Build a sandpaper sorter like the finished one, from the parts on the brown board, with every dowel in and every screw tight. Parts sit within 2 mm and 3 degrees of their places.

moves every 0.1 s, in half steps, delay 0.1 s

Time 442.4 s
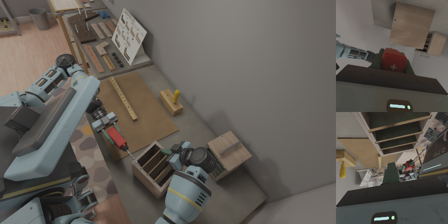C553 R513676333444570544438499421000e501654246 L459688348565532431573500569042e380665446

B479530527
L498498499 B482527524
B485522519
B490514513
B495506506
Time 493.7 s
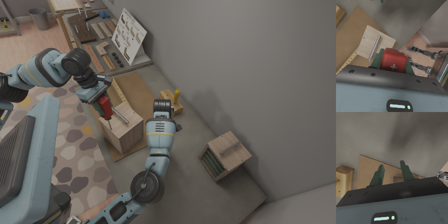C553 R517693359512599494457499410044e500651287 L453646359531594484453500411042e366628365

L500524503
hold
hold
hold
hold
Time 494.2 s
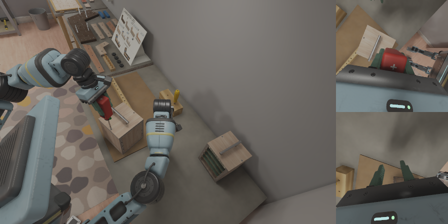C553 R517693359512599494457499410044e500651287 L453646359531594484454500411042e366628365

L503524503
hold
hold
hold
hold
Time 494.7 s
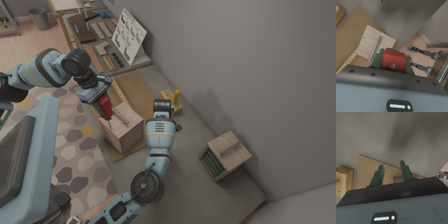C553 R517693359512599494457499410044e500651287 L453647359531594484454500411042e366628365

hold
L502524501
hold
hold
hold
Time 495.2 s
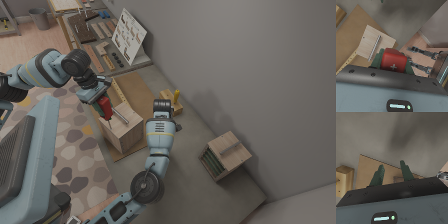C553 R517693359512599494457500410044e500651287 L453647359531594484454500411042e366628365

L503524503
hold
hold
hold
L502524501
